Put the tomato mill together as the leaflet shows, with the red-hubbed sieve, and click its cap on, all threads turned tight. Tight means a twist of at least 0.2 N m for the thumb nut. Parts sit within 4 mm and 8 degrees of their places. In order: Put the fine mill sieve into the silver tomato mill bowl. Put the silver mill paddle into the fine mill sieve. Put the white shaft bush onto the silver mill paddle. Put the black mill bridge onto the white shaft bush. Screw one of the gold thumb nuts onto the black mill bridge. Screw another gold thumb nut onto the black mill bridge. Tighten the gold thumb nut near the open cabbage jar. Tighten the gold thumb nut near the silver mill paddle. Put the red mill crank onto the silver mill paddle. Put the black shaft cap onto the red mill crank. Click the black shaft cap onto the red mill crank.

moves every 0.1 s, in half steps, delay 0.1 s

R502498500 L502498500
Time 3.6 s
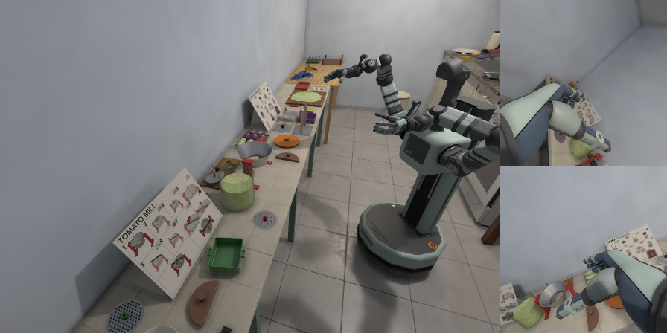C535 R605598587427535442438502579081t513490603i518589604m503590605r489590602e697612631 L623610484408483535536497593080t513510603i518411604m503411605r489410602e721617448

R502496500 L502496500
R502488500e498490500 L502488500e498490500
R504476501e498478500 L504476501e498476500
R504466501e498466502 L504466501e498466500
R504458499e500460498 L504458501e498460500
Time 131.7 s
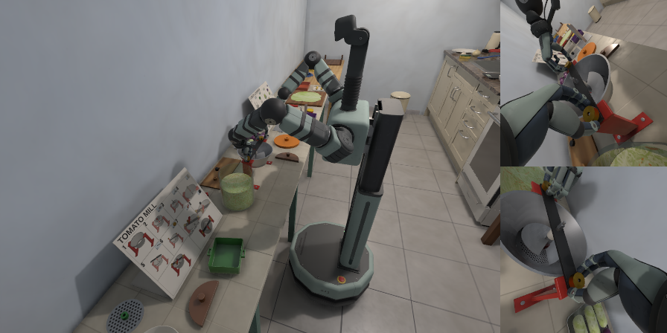C535 R509671574501600500409501459030t513518604i520560605m505561606r492534555e581576603 L488671520500600500493500400030t513482604i520440605m505439605r492466555e519580451

R500500498500388502500 L500498498500390500500
R502500500500388502500 L500500500500388500500
R502500500500388500500 L502500500500390500500
R504500499502392500500 L502498500500392500500e522474581
R505500497502398500500 L500498500500396500500
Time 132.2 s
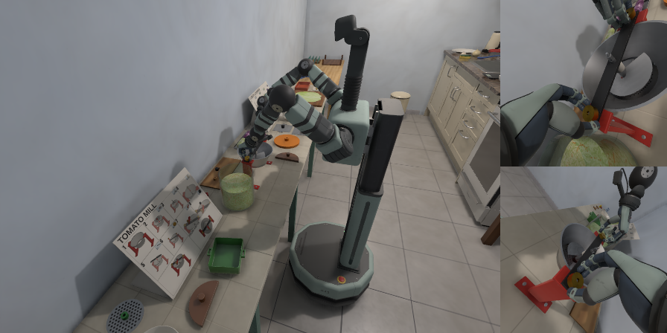C535 R508671574499600500497500400030t513518604i520560605m505561606r492534555e570585601 L488671520501600499587499450030t513482604i520440605m505439605r492466555e527571461

R505498495500396498500 L502498500502396500500
R504498497502394498500 L502496500500394500500
R504498499502394500500 L502498500500392500500
R505500497502390500500 L502500498500388500500
R505500497502390500500 L502502498500386500500
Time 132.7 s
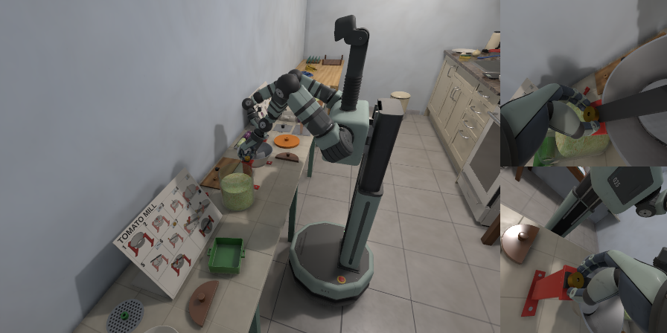C535 R509671574500600500577500436030t513518604i520560605m505561606r492534555e554594586 L488671520500600500593500536030t513482604i520440605m505439605r492466555e534573490

R504500497502394500500 L504502497500392500500
R502500498502430498500 L504500499500430500500
L504498499500472500500
hold
hold
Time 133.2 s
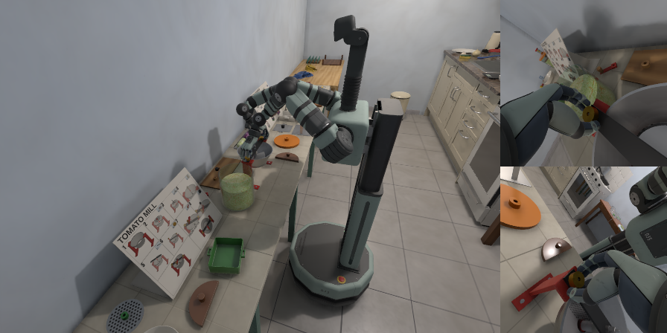C535 R509672574501600500598499482030t513518604i520560605m505561606r492534555e549598575 L488671520500600500562500578030t513482604i520440605m505439605r492466555e535580500

R504498499 L502500498
hold
hold
R502498500 L500500498
Rt500503500i500498501m500496500 L501500496t500497500i500502500m500503500
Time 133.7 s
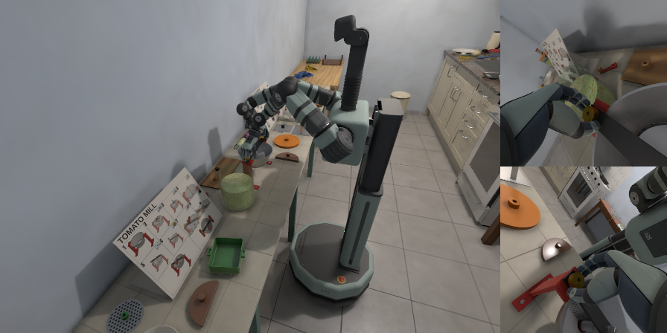C535 R509671574501600500598499482030t513518604i520560605m505561606r492534555e549597575 L488671520500600500562500578030t513482604i520440605m505439605r492466555e534581500

Rt500505500i500497501m500494500 Lt500495500i500504500m500505500
Ri500496500 Lm500505500
Rt500501500i500499500m500499500 Lt500501500i500504500
Rt500507498i500497499m500497498r500500499 Lt500495499i499500500m500501499
Rt501512497i500495499m500495498r500500497 Lt500488497i499502499m500503498r500500498
Rt501515496i499493498m500493497 Lt501482495i499505498m500506497
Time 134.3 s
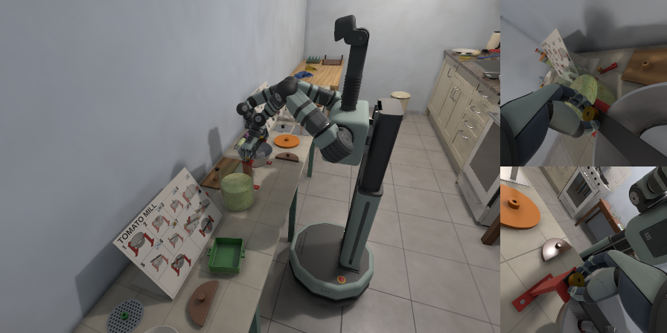C535 R509671574501600500598499482022t513522604i520557605m505556605r492534554e549598576 L488671520500600500562500578023t513480604i519444605m505444605r492466555e534581500

Lr500500497
R504498497500520502500t501511497i499495499r500500498 L500498498500522502500t501483495i500506499m500507498
R504498497500564502500r500500498 L499498496500564502500r500500498
R502498498498598500500m499494498r500500498 L499498496500598502500r500500498e493456434
R502498498498610500500r500500498 L500500498500612500500r500500498
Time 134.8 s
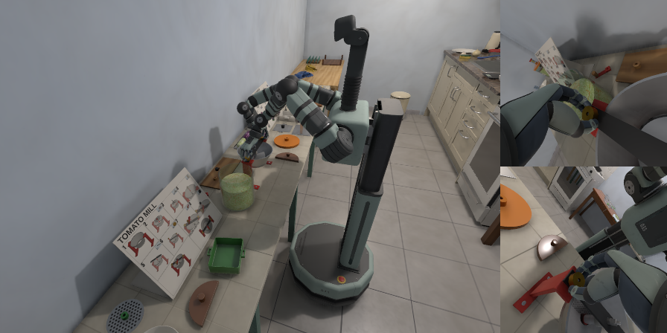C535 R509671574500600500583500444021t513522604i520556605m505555605r492534550e553596584 L488671520500600500588500547021t513479604i520445605m506445605r492466551e534575492

R502498498498610500500t501514496r500500498 L500500498500612500500
R500500498500608500500t502513497r500501498 L500500498502610502500r500500498
R500500498500606500500i499495499 L500500498502608502500
R500498498498604500500t502511498r500501499e562466555 L500500498500606502500e467508386
R500500498498602500500m500495499r500501499 L500500498500604502500r500499498
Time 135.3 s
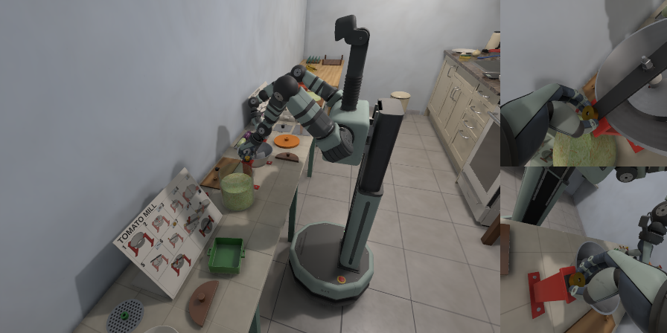C535 R509672574501600500507500400021t512522604i520556605m505555605r492535548e568586600 L488672520500600500591500459021t513478604i520445605m506445605r492466549e528570465

R500500500500604502500t502512497 L500500500500608500500
R500500500500608502500 L500500500500612500500
R500500500500612500500e544474514 L500500500502612500500
R500500500498612500500t502514496r500501499 L500500500502612500500i499506498r499499499
R500500502500612502500t502515496i499494498m500493497 L500500500500614502500
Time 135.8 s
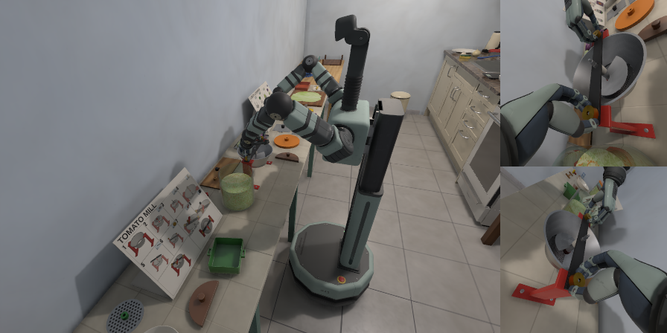C535 R509672574501600500420500441021t512522604i519556605m505555605r492536547e581577605 L488672520500600500515500401021t514478604i520444605m506445605r492465547e520579451

R500500502500612500500t502517495i499493498 L502500500500614502500
R500500500500608500500m500492497e463472426 L502500500500608500500
R500498500500604502500t501511497i499494498m500495498 L502500500500604500500
R502498502500604502500t501513497m500494498 L502500500498604500500
R502498502498608500500t501512497 L504500499498606500500
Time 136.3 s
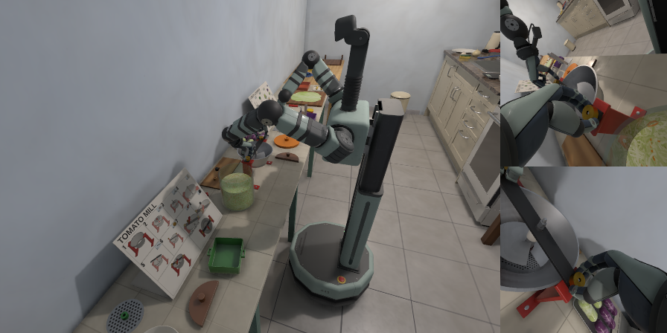C535 R509672574500600500406500535021t513522604i520556605m505555605r492537546e572570583 L488672520500600501424500435021t514477604i520444605m506444605r491464547e514589467

R502498502498610500500t501511497m500495498 L504500497500608500500t500486496i499508498
R502498502500612502500 L504498497500608500500
R504498501500614502500i500495499 L504498497498610502500
R504498501500610500500t501510498i500496499m500496499 L504500497498608502500t501488497i499507498m499507497
R506498499500576500500t501504500i500498500m500498500 L504498497498574500500t501495499i499503499m500503499
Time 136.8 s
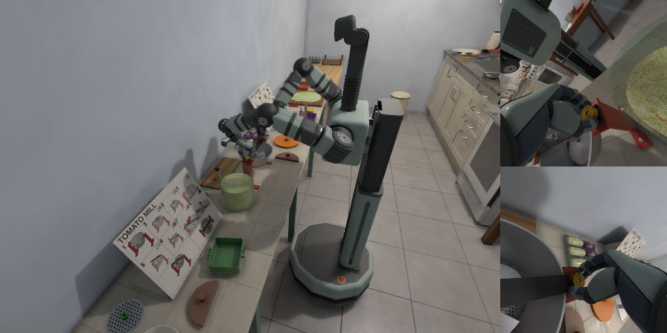C535 R509672574500600500490500600021t512522604i520556605m505555605r492537546e558578561 L488671520500600501408500539021t513477604i520444605m505444605r491464547e516598489

R506498499500532500500t500499500i499500500m500501500 L504498497498530500500t501500500i500499500m501500500
Ri499501500 Lm501499500
R504498499m500501500 Lt500501500i500499500m500499500
Rt500499500i500501500m500501500 L502500498500498500500i500499500m500499500
Rt500498500i500502500m500503500 Lt500501500i500497500m500498500
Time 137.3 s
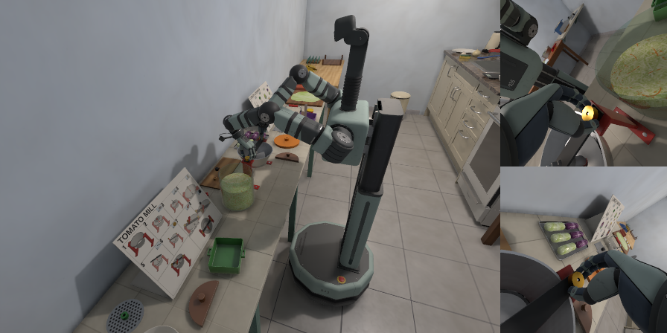C535 R509671574500600500504500600025t513520604i520558605m505556605r492537546e557580560 L488671520500600500414500552025t513480604i520442605m506442605r491464547e517599491

L504498499i500499500m500498500
hold
Rm500502500r500499502
R502498500500496500500r500498505 L504500499500496500500
R500498502500462500500i500501500r500498506 L502500500500462500500
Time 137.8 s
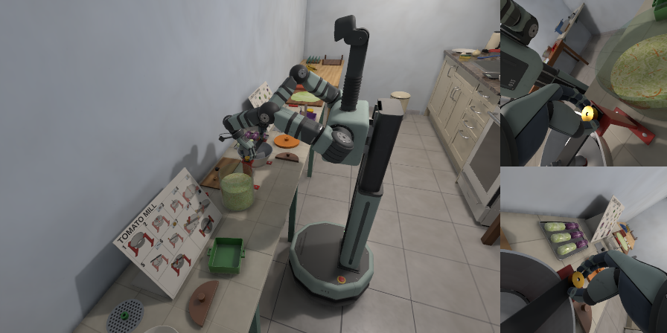C535 R509671574500600500503500600029t512518604i520560605m505560605r492535548e557580560 L488671520500600500414500550027t513480604i520441605m506440605r491464547e517598491

R500498502500420500500r500498506 L502498500500420500500
R502496500500396502500r500499504e543456561 L502496500500394500500t500501500i500499500r500501502
R504496499500390502500 L504494499502390500500r500501503
R502498500500388500500 L502496502502390500500r500501504
R500500502500388500500r500500501 L502498502500390500500t500501500r501501505
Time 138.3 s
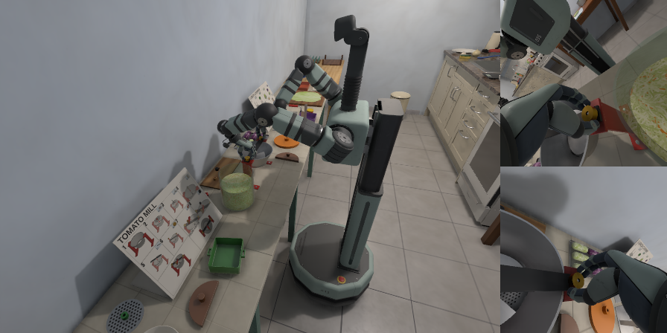C535 R509671574501600500423501564030t513518604i520560605m505560605r492534554e568570576 L488671520500600500407500463028t513481604i520440605m506440605r491465549e513591472

R500500502500392502500 L500498502500392500500r501501505e510462416
R500498502500396502500e550518606 L500498502500396500500i500499500
R500498500502396500500 L502498500500396500500r500500503
R500498500502392500500 L502498498500394500500
R500500500500388500500 L500498498500390502500
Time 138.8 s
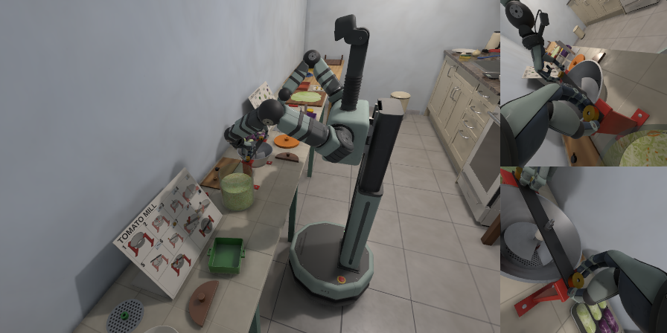C535 R509671574501600500404501472030t513518604i520560605m505560605r492534555e581574601 L488671520501600500481500402029t513481604i520439605m506440605r492466555e518581452

R500500500500386502500 L500498500500390502500
R500500500500386502500 L500500500502388500500
R502498500500386500500 L500500500502388500500
R504498497502390500500 L500498498500392500500e522470569
R504500497502394500500 L502496500500394500500
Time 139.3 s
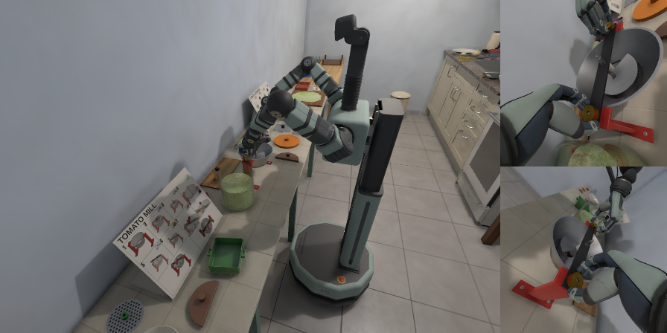C535 R508671574500600500466500406030t513518604i520560605m505560605r492534555e572583602 L488671520501600500567499425029t513481604i520439605m506440605r492466555e525572457

R504500497500396500500 L502498500500396500500e529486613
R506498499500396498500 L502498500500396500500
R506498499502394498500 L502498500500392500500
R504500497502392500500 L502498498500388500500
R503500495502390500500 L502502498500386500500
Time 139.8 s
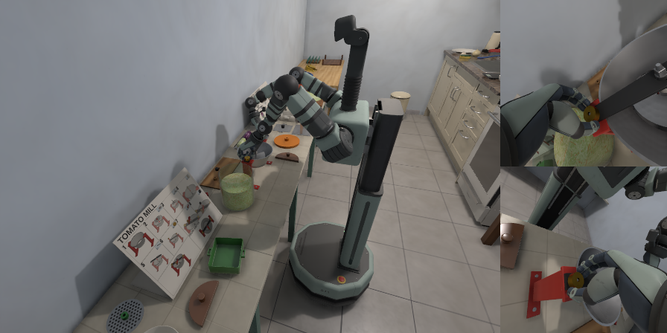C535 R509671574500600500560500420030t513518604i520560605m505560605r492534555e555594588 L488671520500600500599500514029t513482604i520439605m506440605r492466555e533572486

R504500497502390500500 L502502498500388500500
R504500497502406500500e470516431 L504500499500404500500
R504500497502450500500 L504500499500448500500
R504496497500484500500 L504500497500484500500
hold
